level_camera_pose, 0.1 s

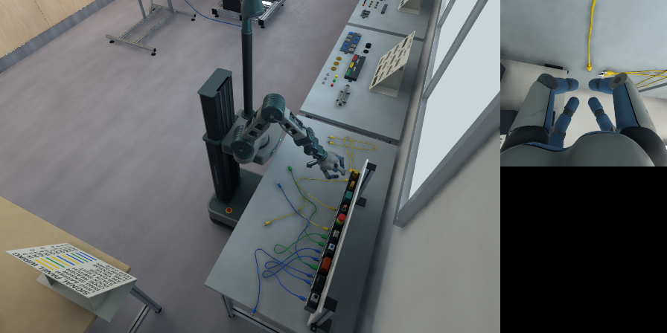R 453 1276 902, 67 74 -5, 57 -47 67, 32, tips 0 -26 158, 26 0 157, 0 26 157, -25 0 157. Base. Camera 1385, -1 81 59, 100 1 0
R613819476567574495557453567032t500500500i500500500m500500500r500500500 B500500500

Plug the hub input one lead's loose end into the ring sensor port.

R624824478565576499555454570032m500499500
